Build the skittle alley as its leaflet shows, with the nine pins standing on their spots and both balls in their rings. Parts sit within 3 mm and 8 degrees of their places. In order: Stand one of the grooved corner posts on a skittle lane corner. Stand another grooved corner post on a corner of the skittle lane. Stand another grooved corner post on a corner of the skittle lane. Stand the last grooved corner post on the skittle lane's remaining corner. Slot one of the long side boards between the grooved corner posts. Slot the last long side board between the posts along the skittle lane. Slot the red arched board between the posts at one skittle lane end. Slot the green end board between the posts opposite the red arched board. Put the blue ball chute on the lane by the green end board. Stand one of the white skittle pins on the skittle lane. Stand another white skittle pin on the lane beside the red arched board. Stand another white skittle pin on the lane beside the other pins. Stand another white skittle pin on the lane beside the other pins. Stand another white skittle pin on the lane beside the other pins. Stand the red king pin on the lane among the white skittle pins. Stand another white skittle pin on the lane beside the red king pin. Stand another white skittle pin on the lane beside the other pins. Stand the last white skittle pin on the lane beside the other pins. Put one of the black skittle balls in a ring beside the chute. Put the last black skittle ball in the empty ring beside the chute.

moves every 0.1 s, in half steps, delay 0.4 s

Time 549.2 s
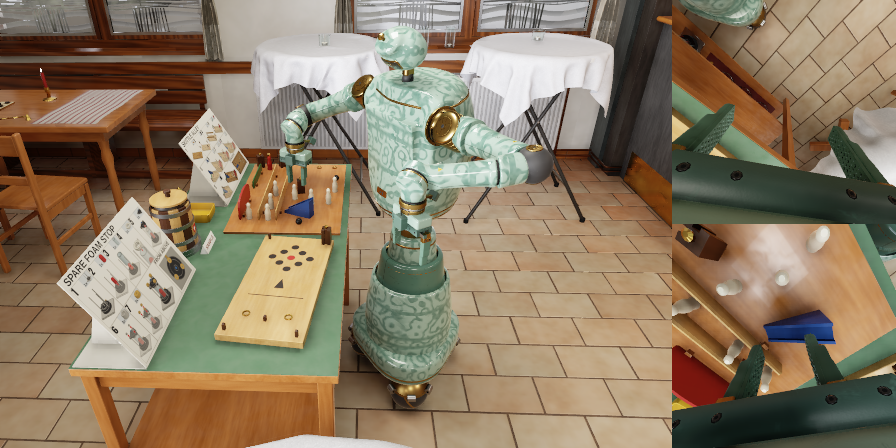C530 R458704671500600499587500450048e463662742 L545689528500600501548501412110e617626530

R470500602500516500500
R470500602500516500500
R471498604500518500500
R474498604500518500500
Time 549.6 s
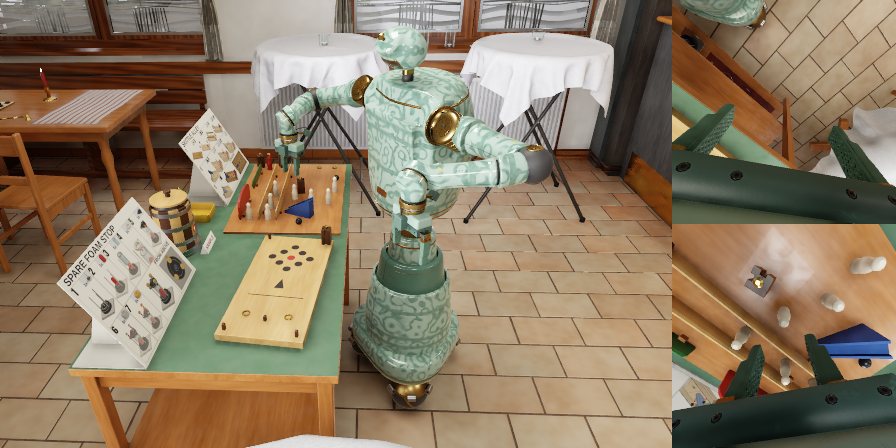C530 R451705694500600500580500440048e474650762 L545689528500600501548501412110e617626530

R475498603500516500500
R476500605500516500500
R476500605500516500500
R478498604501516502500
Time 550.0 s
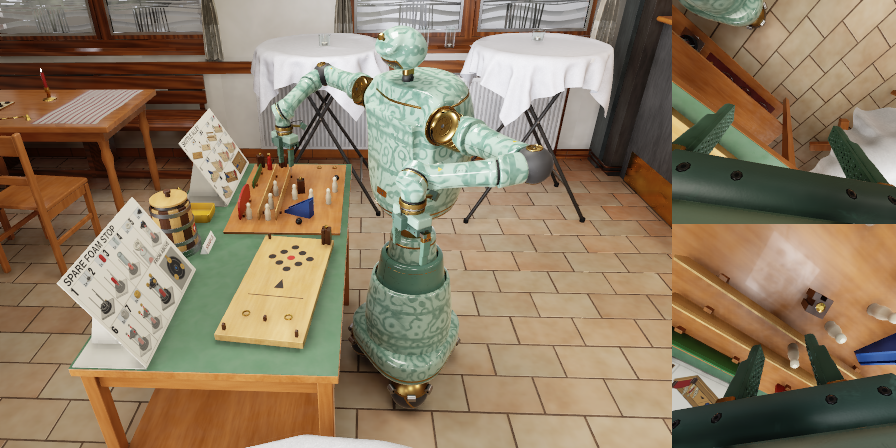C530 R444705716500600500571500430048e484626773 L545689528500600501548501412110e617626530

R480498603501516502500
R482500607502518499500
R483504601502516499500
R486514589500514500500
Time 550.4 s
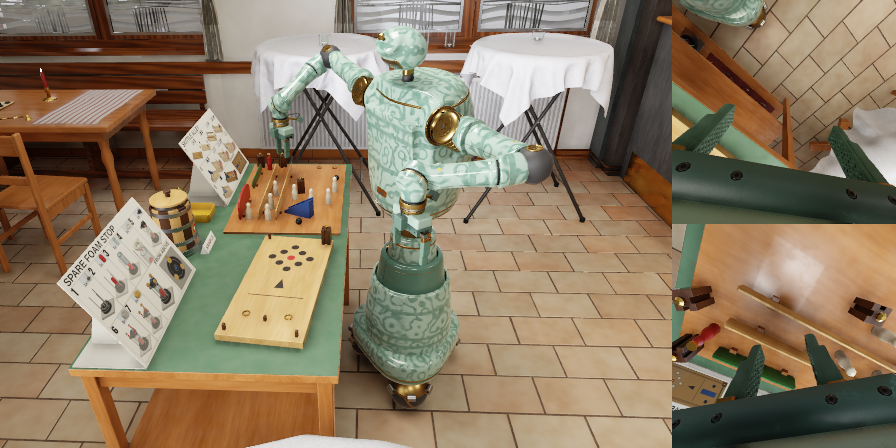C530 R439705739501600500562499422048e490612774 L545689528500600501548501412110e617626530

R488526572501512502500
R494534544
R499532519502502499500
R499518503
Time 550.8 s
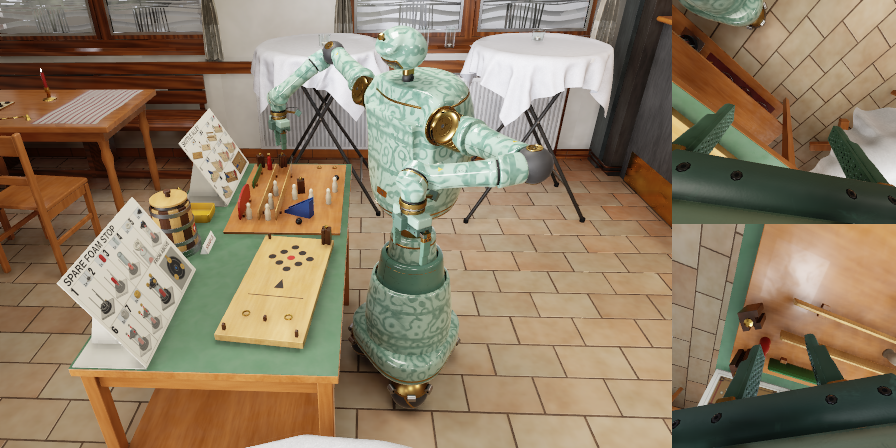C530 R434705762501600500552500414048e493609774 L545689528500600501548501412110e617626530

R500506500
hold
hold
R504516498
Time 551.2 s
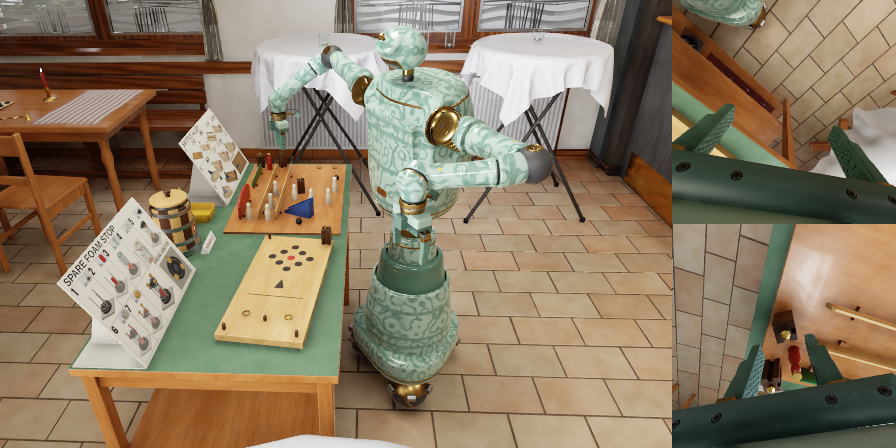C530 R433712773500600500547500412048e491614775 L545689529500600501548501412110e617626530

R505532497
R504548498
R500554500
R500548500
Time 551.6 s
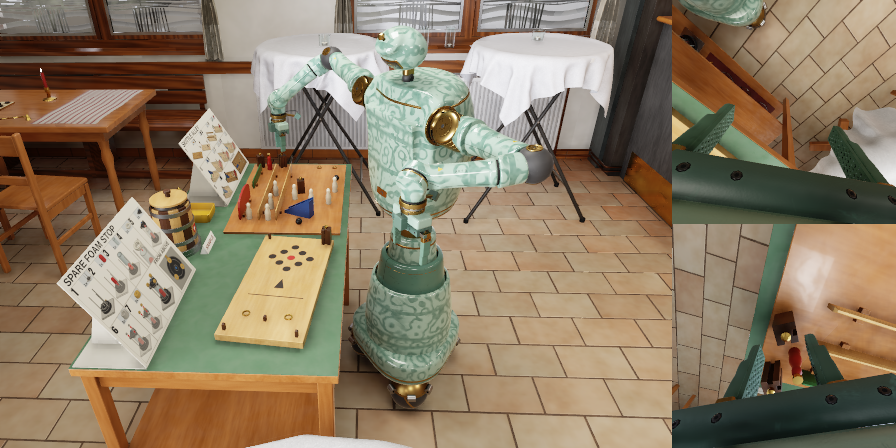C530 R433713773501600500547500412048e491615775 L545689528500600501548501412110e617626530

R502536499
R500518500
R500504500
hold
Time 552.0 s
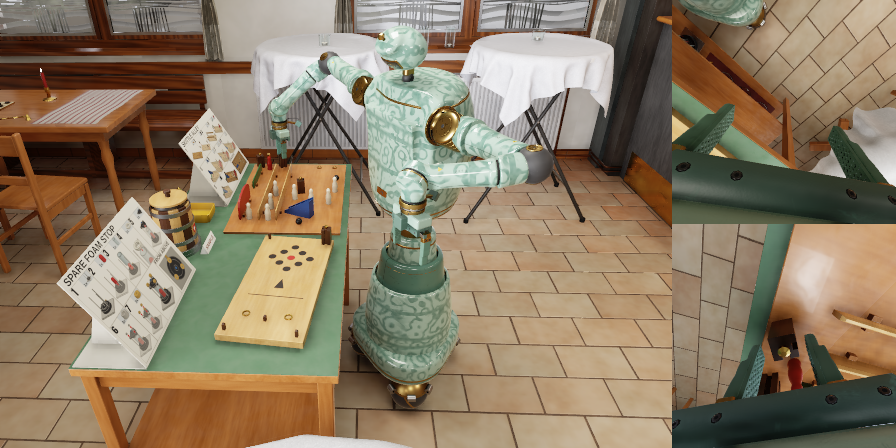C530 R433722772501600500547500412048e488620775 L545689528500600501548501412110e617626530

hold
R500500500501502502460
R500500500501502502460
R501498502500500500460
R501500502500500500490
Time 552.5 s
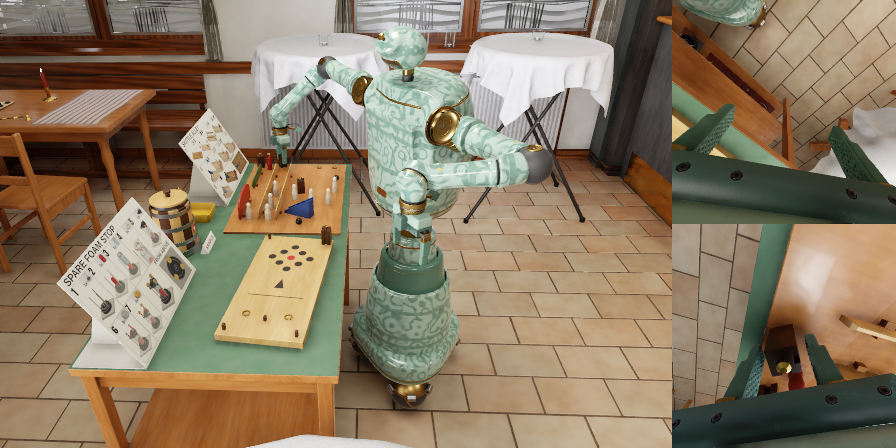C530 R433727772501600500547500412048e487624774 L545689528500600501548501412110e617626530

R500496500500500500490
R502474499500498500490
R502450495
R502432474500496500500
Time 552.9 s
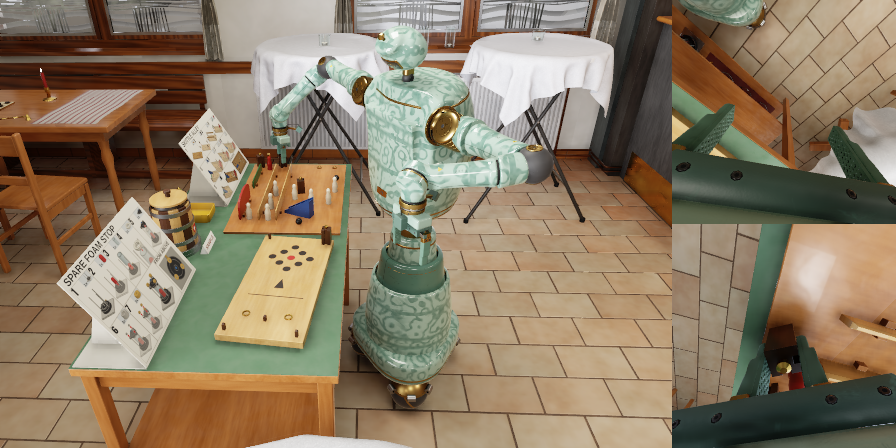C530 R433727772500600500546500411030e487623774 L545689528500600501548501412110e617626530

R503428446499492498500e520464503
R503448419499486498500
R504474401499482498500
R504486392500482500500
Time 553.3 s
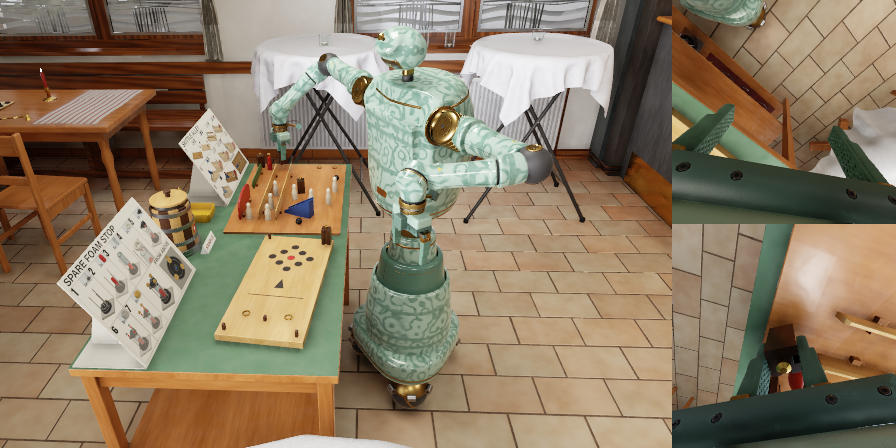C530 R433722772500600501547501412030e489619775 L545689529500600501548501412110e617626530

R502486388498482501500
R503486390497482499500
R506488391499482498500
R505488393500482500500
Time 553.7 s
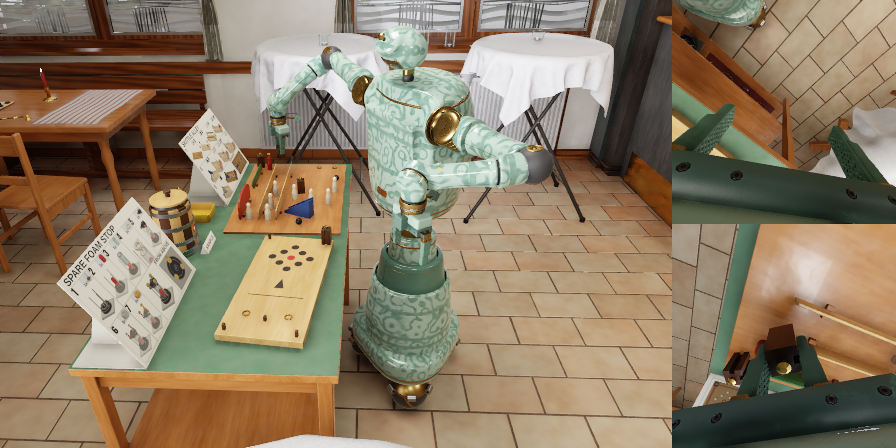C530 R434711756500600501555500417030e491614775 L545689528500600501548501412110e617626530

R504488392498482501500
R504490392498482501500
R504494392500482500500
R503496390500482500500e449596438
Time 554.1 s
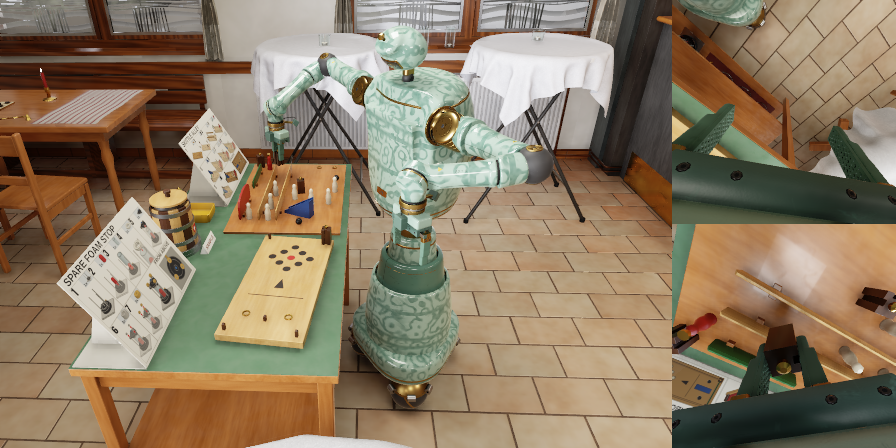C530 R435708732500600500566500425030e486622773 L545689528500600501548501412110e617626530

R503498390500482500500e446576427
R506500391500480500500e448564419
R507500393500480500500
R506500391500482500500
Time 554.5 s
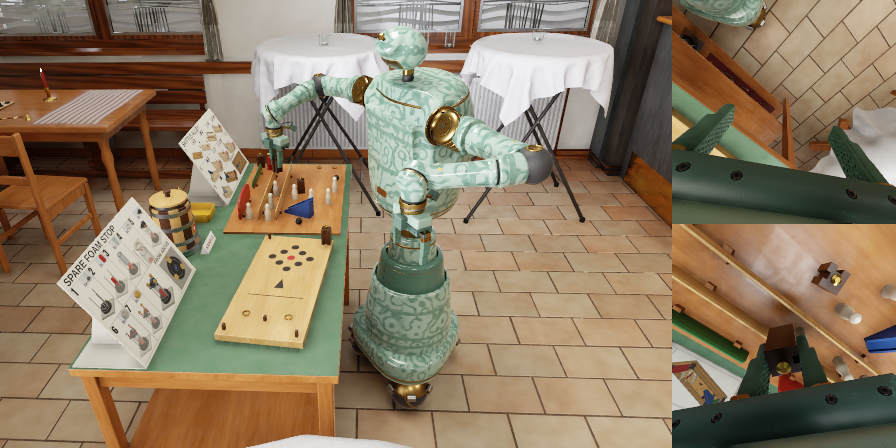C530 R436706708500600500576500435030e477643767 L545689529500600501548501412110e617626530

R503500390500482500500
R504498392498482501500
R505498393498482501500
R506498391498482501500e477520397
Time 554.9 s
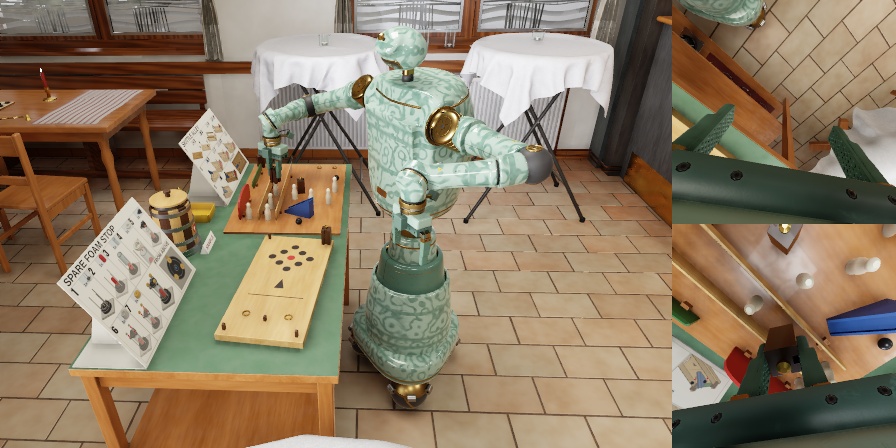C530 R437706684500600500585500447030e466658749 L545689528500600501548501412110e617626530

R506500391498482501500e485518395
R504502392500482500500e492512395
R504504392498482501500e500508394
R504506392498482501500e509508393
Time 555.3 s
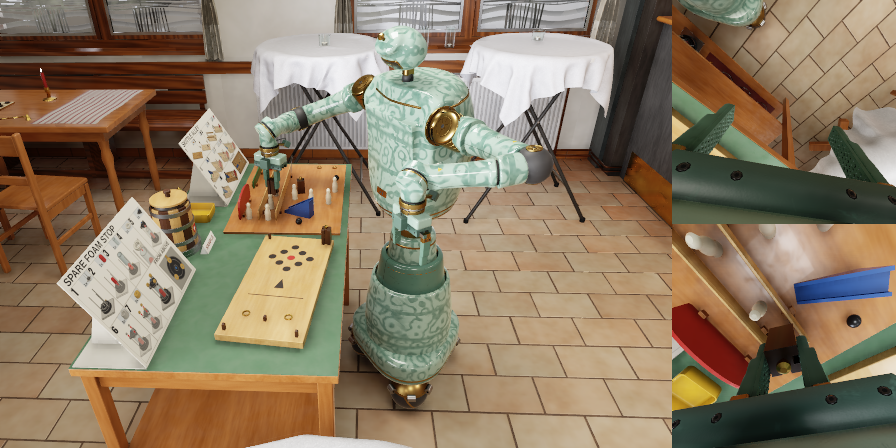C530 R437706660500600500591500459030e457663728 L545689528500600501548501412110e617626530

R503508394498482501500e517506394
R505520407498484501500
R503532424498486501500
R501540454
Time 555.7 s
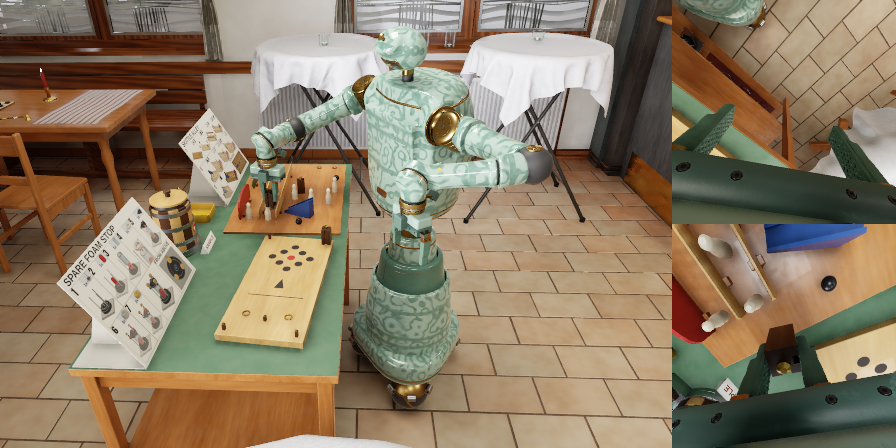C530 R438706635500600501596500472030e455666704 L545689528500600501548501412110e617626530

R500540479496496502500
R500524496
R499510503
hold
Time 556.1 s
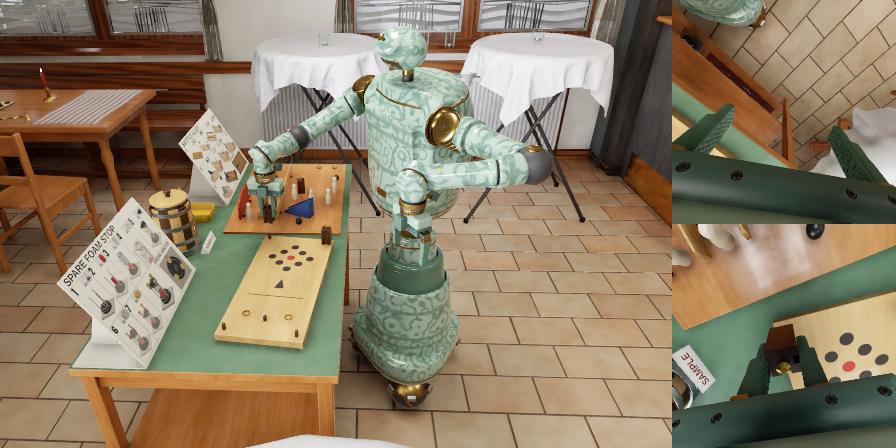C530 R439710615501600501599500484030e460667682 L545689528500600501548501412110e617626530

hold
hold
hold
R501498502
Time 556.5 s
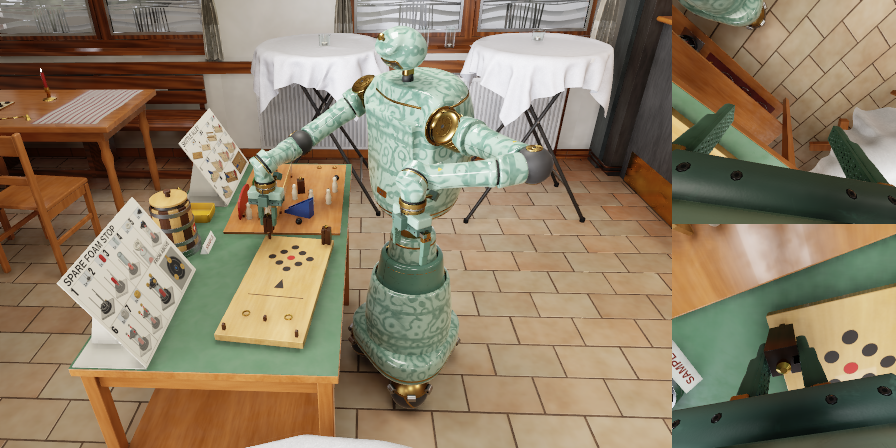C530 R439716612500600500599500486030e462669680 L545689528500600501548501412110e617626530

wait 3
R498504501
R498508501
R501510502
R501510502
R500510500
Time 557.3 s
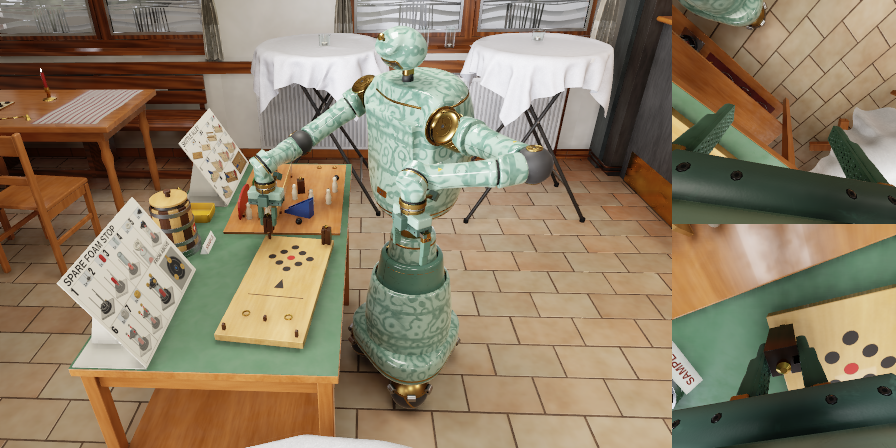C530 R439716612500600500599500486030e462669680 L545689528500600501548501412110e617626530

R500510500
R501512502
R501512502
R500510500
